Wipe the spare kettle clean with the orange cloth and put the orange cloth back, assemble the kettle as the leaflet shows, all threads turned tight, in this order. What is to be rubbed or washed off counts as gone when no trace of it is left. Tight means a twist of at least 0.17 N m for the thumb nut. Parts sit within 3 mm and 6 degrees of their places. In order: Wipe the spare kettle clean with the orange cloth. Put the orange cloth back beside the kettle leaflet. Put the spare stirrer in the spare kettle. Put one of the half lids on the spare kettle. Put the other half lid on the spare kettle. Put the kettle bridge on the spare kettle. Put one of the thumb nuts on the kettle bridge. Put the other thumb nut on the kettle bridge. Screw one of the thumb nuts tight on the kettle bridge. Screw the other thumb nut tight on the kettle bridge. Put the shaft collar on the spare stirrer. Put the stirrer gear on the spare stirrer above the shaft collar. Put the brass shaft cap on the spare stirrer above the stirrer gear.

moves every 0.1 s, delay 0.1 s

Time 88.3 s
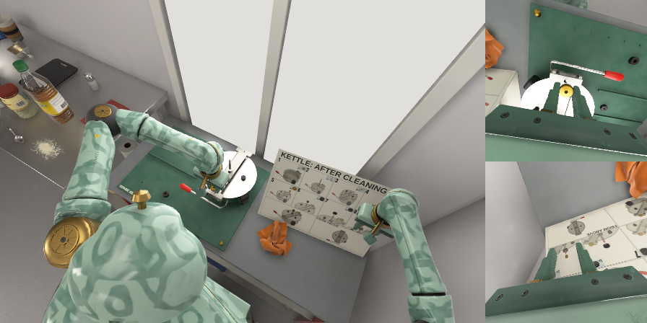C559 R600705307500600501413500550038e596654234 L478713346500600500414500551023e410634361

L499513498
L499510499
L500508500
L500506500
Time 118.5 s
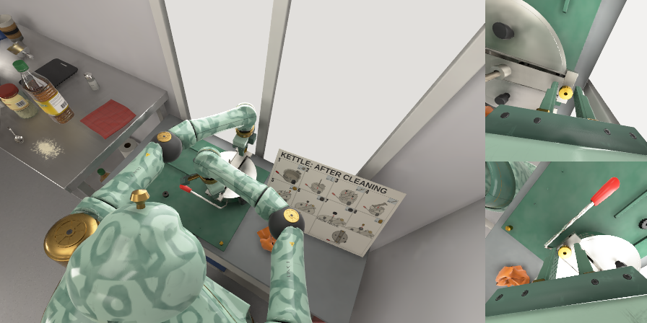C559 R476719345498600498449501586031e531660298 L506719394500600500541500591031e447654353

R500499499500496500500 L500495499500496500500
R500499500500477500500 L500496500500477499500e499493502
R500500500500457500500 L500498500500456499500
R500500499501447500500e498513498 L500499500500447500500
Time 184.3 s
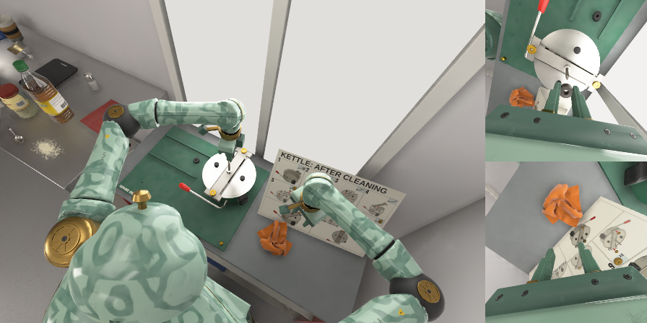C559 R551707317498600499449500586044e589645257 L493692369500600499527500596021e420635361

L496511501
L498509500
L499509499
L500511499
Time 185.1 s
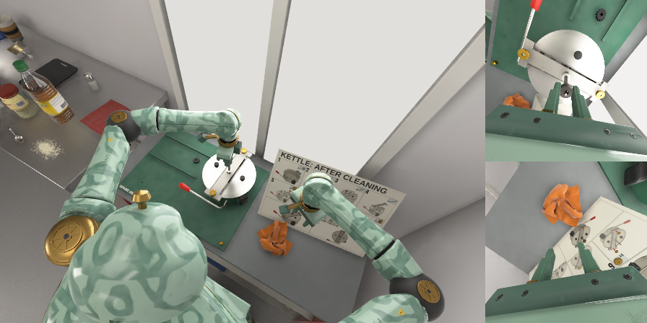C559 R551707317498600499449500586044e589645257 L491703370500600499527501596021e419642361

hold
hold
hold
hold
L500505500
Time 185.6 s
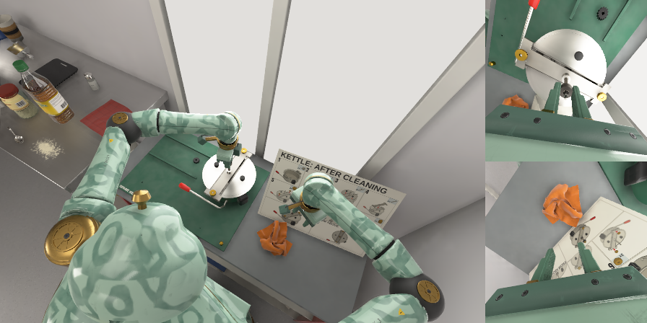C559 R551707317498600499449500586044e589645257 L491704370500600499527500596021e419642361

L500512500
L500517499
L500519499
L500516500
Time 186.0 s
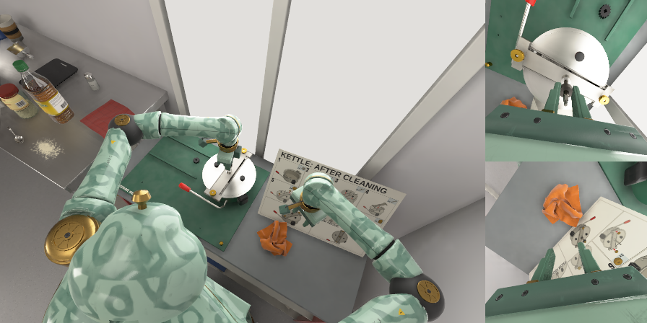C559 R551707317498600499449500586044e589645257 L491711370500600499527501596021e420646361

L499511500
L499507499
L500504499
L500502500
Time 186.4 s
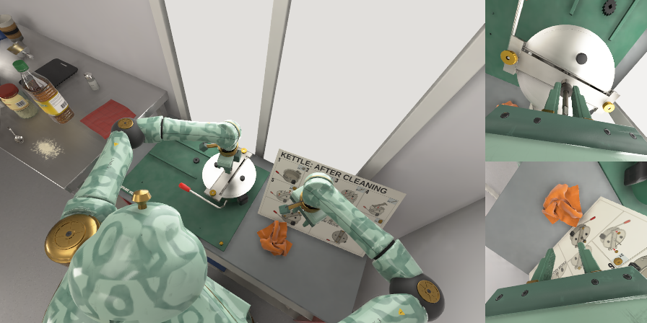C559 R551707317498600499449500586044e589645257 L491715370500600499527500596021e420649361

L500502500500500500515
hold
hold
hold
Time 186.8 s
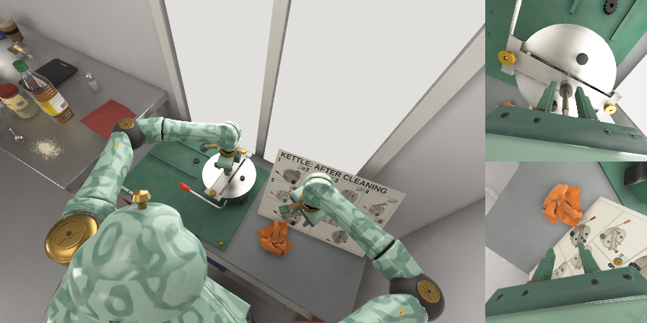C559 R551707317498600499449500586044e589645257 L491716370500600499527501596036e420649361

L500498499
L499491499
L497484500
L490483503
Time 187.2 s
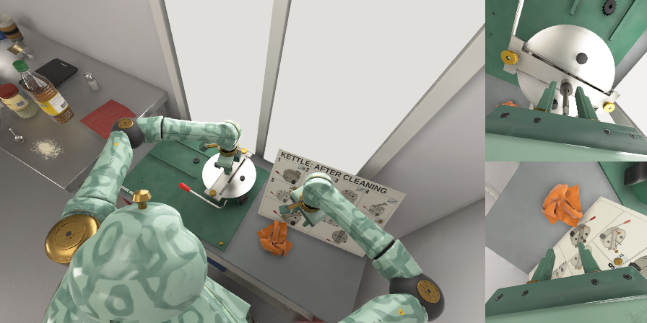C559 R551707317498600499449500586044e589645257 L491712370500600499527500596036e419647361

L481486507500500501510
L471492515
L463500523500500500500
L460509528
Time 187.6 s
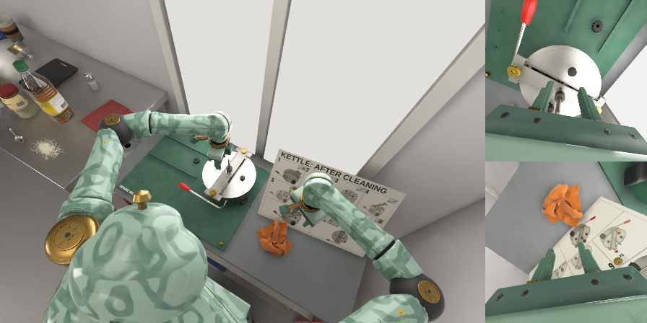C559 R551707317498600499449500586044e589645257 L477710378500600500527500596046e408645361

L460517531
L461523531
L463527528
L467532523
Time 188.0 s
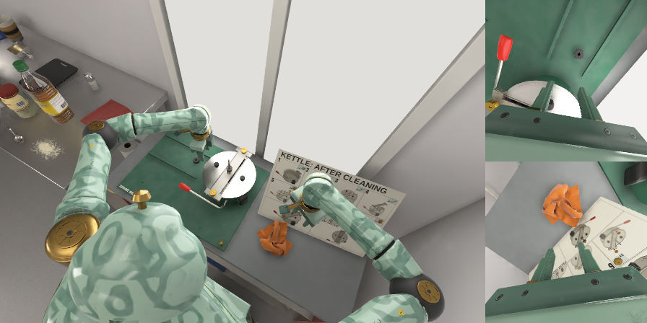C559 R551707317498600499449500586044e589645257 L460721392500600499527501596046e398651359

L473535519
L483533512
L492528506
L497520502
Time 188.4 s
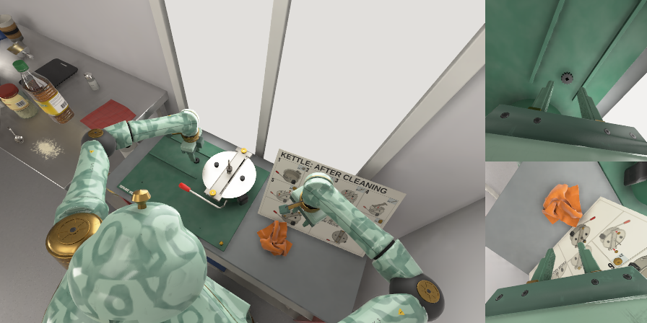C559 R551707317498600499449500586044e589645257 L454734397500600499527501596046e396659358

L499513500e503503500
L500506499
hold
hold
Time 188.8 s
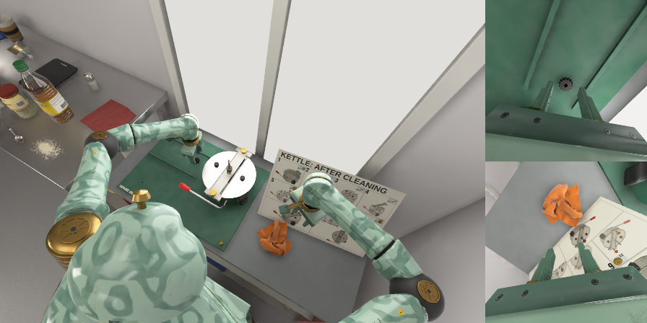C559 R551707317498600499449500586044e589645257 L454737397500600500527500596046e397660358

L500500500
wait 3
L500506499
L501512499
L501512500
